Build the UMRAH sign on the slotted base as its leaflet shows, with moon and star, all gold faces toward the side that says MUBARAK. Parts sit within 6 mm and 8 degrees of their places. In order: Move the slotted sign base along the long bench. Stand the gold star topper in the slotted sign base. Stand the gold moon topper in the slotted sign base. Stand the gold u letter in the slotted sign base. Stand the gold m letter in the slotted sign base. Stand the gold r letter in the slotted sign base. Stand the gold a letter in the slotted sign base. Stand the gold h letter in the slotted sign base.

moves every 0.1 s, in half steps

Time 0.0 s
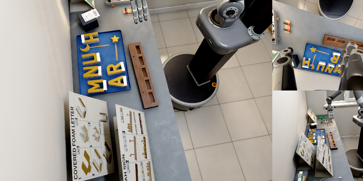C569 R494707456500600500539500408152t500408676i530590678m500590678r470590678e578588441

Rt500501500i500499500m500499500r500499500
R501500492500502500500t500509500i500491500m500491500r500491500
R504502480500506500500t500512500i500488500m500488500r500488500
R507508464500512500500t500511499i500489499m500489499r500489499
R510518453500518500500t500508499i500490499m500490499r500490499
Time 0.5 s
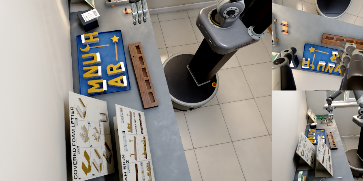C569 R495709451500600500532500405134t500420676i530577678m500577678r470577678e579588439

R511526443500526500500t500507500i500489500m500489500r500489500
R509530439500532500500t500507500i500489500m500489500r500489500
R509532439500534500500t500507500i500495500m500495500r500495500
R509532443500534500500t500507500i500496500m500496500r500496500
R509532447500534500500t500502500i500499500m500499500r500499500
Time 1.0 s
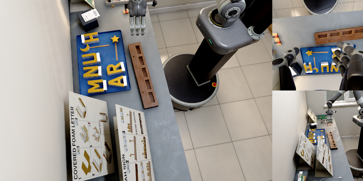C569 R498717434500600501501501400114t500429676i530566678m500566678r470566678e577589434

R506532450500536500500t500505501i500493500m500493500r500493500
R506530450500536500500t500501499i500499500m500499500r500499500
R508528453500534500500t500503500i500498500m500498500r500498500
R506528454500534500500t500514500i500495500m500495500r500495500
R506528456500536500500t500502500i500501500m500501500r500501500
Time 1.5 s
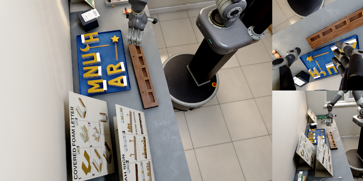C569 R499726421501600501467501406102t500436677i530561678m500561678r470561678e573591428

R506528454500536502500
R508528455500534502500t500496499
R508528457500534500500
R506530456498536500500
R506530454498534502500
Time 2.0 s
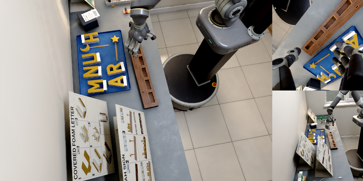C569 R501733410501600501439501420107t500434676i530564678m500564678r470564678e569594421

R510530455500534502500
R510530453500536500500
R508532451498536500500
R510536451498534502500
R512538451500534502500
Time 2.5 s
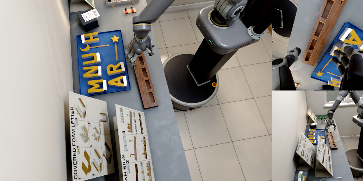C569 R503742396500600500416500446107t500434676i530564678m500564678r470564678e565598411

R515542449500534500500
R512544451500532500500
R512544459500526502500
R511542467498522502500
R508538479498516502500
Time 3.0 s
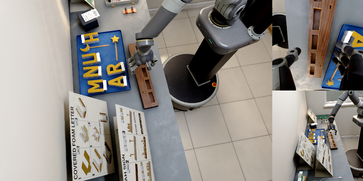C569 R507755384500600500404500473107t500434676i530564678m500564678r470564678e562605400

R503530488500510500500
R502518496
hold
R500500500498500502500
R500498500
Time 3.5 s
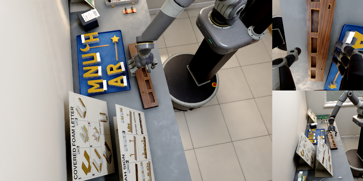C569 R507759383500600500403500476107t500434676i530564678m500564678r470564678e560607398

R500498500500500500500
R500504500
R500510500
R498512500
R498514500
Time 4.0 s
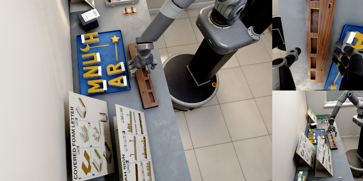C569 R507760382500600500403500476107t500434676i530564678m500564678r470564678e559608397

R500514500
R500514498500502500500
R498514498
R498514500
R498514500
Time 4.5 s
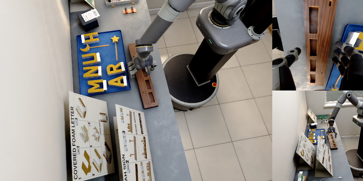C569 R507764382500600500403500477107t500434676i530564678m500564678r470564678e556611396

R500514500
R500514500
R500514500
R500514500
R500514500
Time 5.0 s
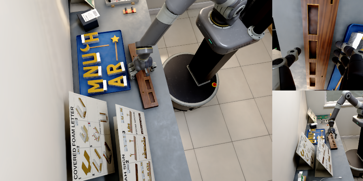C569 R507769382500600500403500477107t500434676i530564678m500564678r470564678e554613395

R500514500
R500514500
R500512500
R500512500
R500510500
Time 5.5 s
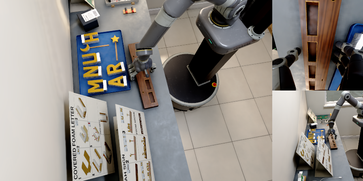C569 R507773382500600500403500477107t500434676i530564678m500564678r470564678e552616395

R500508500
R500504500
hold
Rt500502500i500499500m500499500r500499500
Rt500512500i500491500m500491500r500491500
Rt500514500i500488500m500488500r500488500
Rt500511500i500488500m500488500r500488500
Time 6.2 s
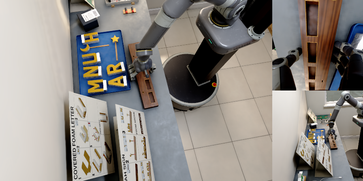C569 R507773382500600500403500477093t500441676i530557678m500557678r470557678e551617394

Ri500489500m500489500r500489500
Rt500500501i500499500m500499500r500499500
Rt500513500i500494500m500494500r500494500
Rt500527497i500489499m500489499r500488499
Rt500529496i500487499m500487499r500487499
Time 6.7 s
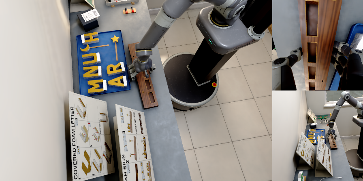C569 R507773382500600500403500477085t500444676i530552678m500553678r470553678e551617394

Rt500532494i500481498m500480498r500480498
Rt500532494i500480498
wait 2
R500492500
R500480500
R500462500
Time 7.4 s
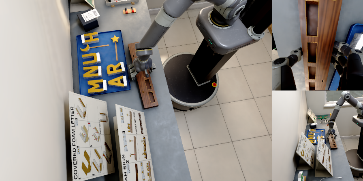C569 R507771382500600500403500477084t500445676i530552678m500552678r470552678e552616395

R500448500
R500436500
R500434500
R500448500
R500464500
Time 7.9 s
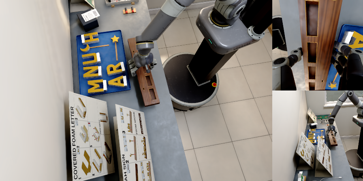C569 R507757382500600500403500477084t500445676i530552678m500552678r470552678e560607398

R500480500
hold
hold
hold
R503492490
R510488477
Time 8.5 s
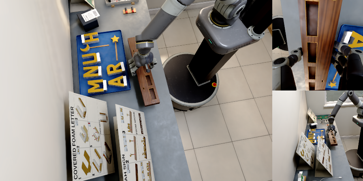C569 R507756382500600500403500477084t500445676i530552678m500552678r470552678e561606398

R518488459
R525492446
R530496428
R535500417
R540504411e529514448
